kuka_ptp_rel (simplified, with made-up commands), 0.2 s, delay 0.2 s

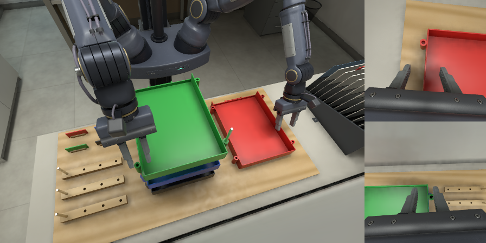R joints -11 39 -5 61 -20 54 7, 683 -191 319, 47 4 -88, 6 -100 -1, 30. L joints 22 44 0 84 -18 22 -12, 600 393 81, 42 0 -91, 0 -100 0, 60. Torso joints 587. Base. Camera 861 -148 749, -50 17 -85, 28 96 3

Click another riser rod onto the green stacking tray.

R: PTP_REL {A1 4.16, A2 0.85, A3 -0.73, A4 -0.40, A5 0.99, A6 -1.56, A7 -1.34}
